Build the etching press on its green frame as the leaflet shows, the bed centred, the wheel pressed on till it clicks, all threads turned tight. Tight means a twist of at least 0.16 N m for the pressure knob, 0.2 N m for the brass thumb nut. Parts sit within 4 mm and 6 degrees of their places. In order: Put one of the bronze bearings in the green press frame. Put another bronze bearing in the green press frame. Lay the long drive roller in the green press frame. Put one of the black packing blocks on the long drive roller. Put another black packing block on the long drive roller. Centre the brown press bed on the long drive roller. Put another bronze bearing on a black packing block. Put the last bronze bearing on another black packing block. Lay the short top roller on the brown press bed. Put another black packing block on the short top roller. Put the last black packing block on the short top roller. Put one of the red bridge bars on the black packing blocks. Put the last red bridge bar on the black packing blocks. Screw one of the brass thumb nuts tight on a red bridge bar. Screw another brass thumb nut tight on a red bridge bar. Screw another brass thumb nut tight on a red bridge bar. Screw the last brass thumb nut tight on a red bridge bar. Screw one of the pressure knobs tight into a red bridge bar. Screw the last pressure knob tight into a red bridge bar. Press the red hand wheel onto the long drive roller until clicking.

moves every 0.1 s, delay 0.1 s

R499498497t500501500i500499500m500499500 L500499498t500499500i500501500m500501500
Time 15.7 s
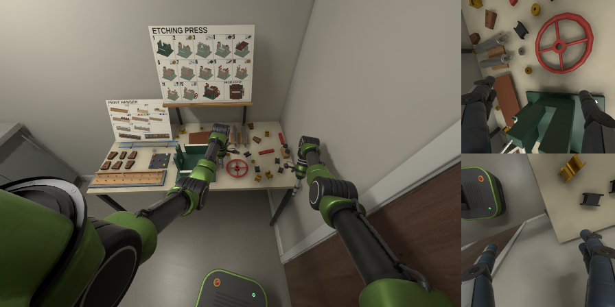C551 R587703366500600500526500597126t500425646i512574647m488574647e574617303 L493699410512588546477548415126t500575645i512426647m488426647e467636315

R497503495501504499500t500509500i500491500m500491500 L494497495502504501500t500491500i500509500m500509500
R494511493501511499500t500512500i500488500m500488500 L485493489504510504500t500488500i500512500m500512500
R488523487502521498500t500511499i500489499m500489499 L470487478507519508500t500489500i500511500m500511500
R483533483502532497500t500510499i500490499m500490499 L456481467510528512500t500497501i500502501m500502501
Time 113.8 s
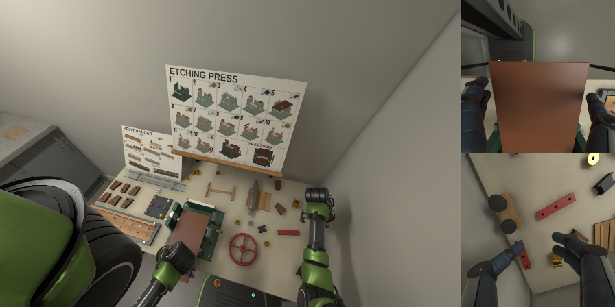C550 R598714317492600504410492542043t500470645i512530647m488530646e562660240 L443715274498600493406500534126t500586640i512416642m488418642e419636200

L500506501i500493494m500492494
L499512497t500504497
L499511495t500501499
Lm500499499
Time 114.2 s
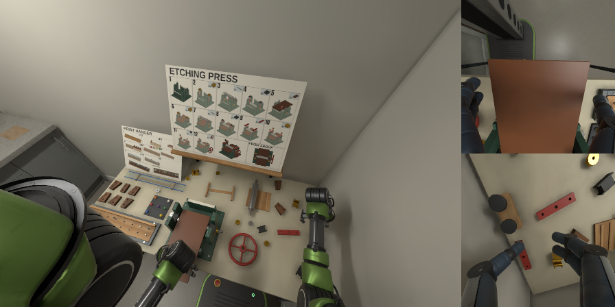C550 R598714317492600504410492542043t500470645i512530647m488530646e561660240 L442716274498600493405500533126t500592635i512409636m488410636e420637200

Lt500499500
Li500501500
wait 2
Lt500493505i500507505m500509506
Lt500490507i500510507m500512508
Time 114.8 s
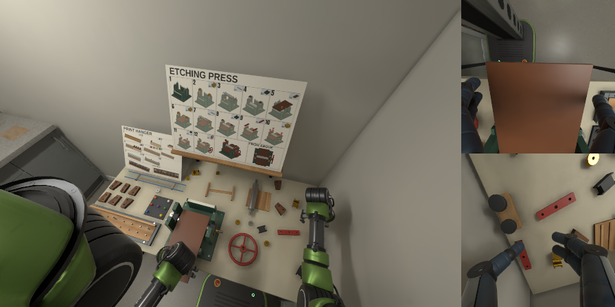C550 R598714317492600504410492542043t500470645i512530647m488530646e561660240 L443717274498600493405500533126t500591635i512410636m488409636e419637200

Lt500490507i500509507
Lt500497502i500503502m500504503
Lt500503498m500499500
L500501499t500492504i500506503m500507503
Lt500480508i500514506m500516506
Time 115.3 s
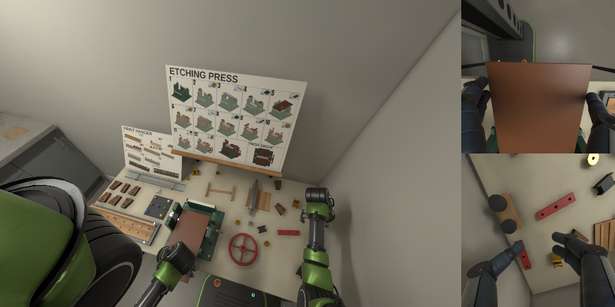C550 R598714317492600504410492542043t500470645i512530647m488530646e562660240 L443717274498600493405500533126t500584640i512418641m488418642e419637200

Lt500472509i500521507m500522507
hold
L500500500t500473509i500521507m500522507
L500499500
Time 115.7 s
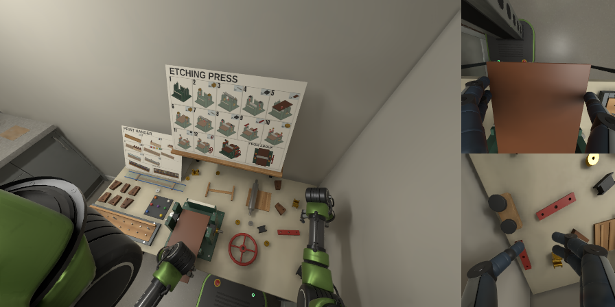C550 R598714317492600504410492542043t500470645i512530647m488530646e562660240 L442717274498600493405500533126t500581641i512420642m488421643e419637201

hold
Lt500474508
L500499499
L500499498
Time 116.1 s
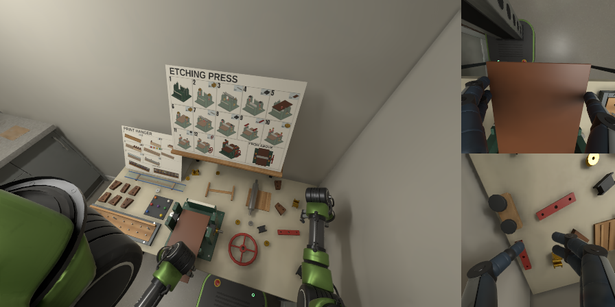C550 R598714317492600504410492542043t500470645i512530647m488530646e561660240 L442717274497600493405500533126t500581641i512420642m488421643e419637201

L499498495
L499499494
hold
hold
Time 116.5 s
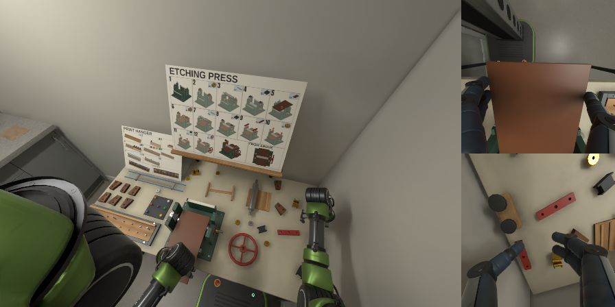C550 R598714317492600504410492542043t500470645i512530647m488530646e562660240 L442717273497600493406500533126t500581641i512420642m488421643e418636200

hold
hold
L501500502
L502501505
L503501508
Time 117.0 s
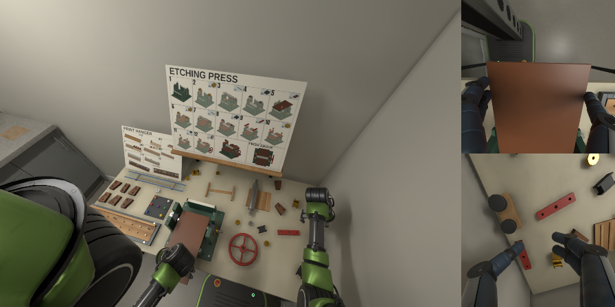C550 R598714317492600504410492542043t500470645i512530647m488530646e562660240 L442717273497600493406500533126t500581641i512420642m488421643e417636200

L503502509
L503502510
L504502511t500475508m500523507
L504502511
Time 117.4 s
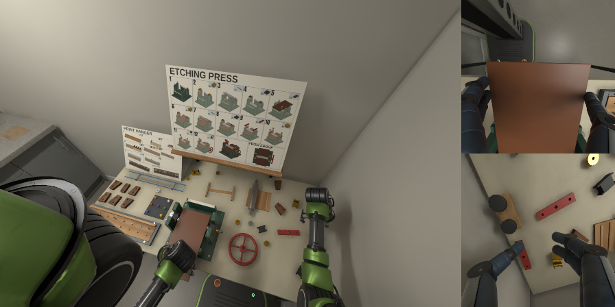C550 R598714317492600504410492542043t500470645i512530647m488530646e562660240 L443717276497600493405500533126t500581641i512420642m488421643e421638201

L504502510
L503503510
L503503510
L503503510
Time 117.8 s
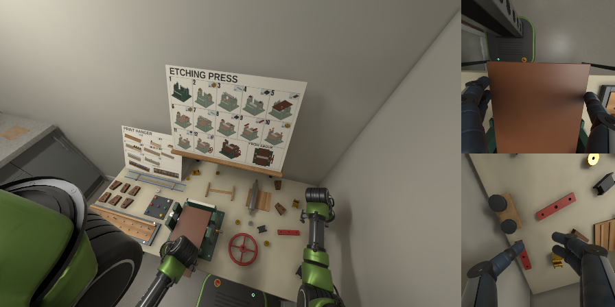C550 R598714317492600504410492542043t500470645i512530647m488530646e561660240 L444718279497600493405500533126t500581641i512420642m488421643e423640203

L504503511
L504504512
L505504514
L505503516
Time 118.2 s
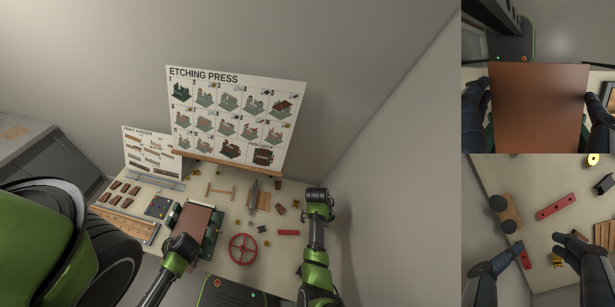C550 R598714317492600504410492542043t500470645i512530647m488530646e561660240 L445718282497600493405500533126t500581641i512420643m488421643e426643205

L505501518
L505499518
L505498518
L506499521
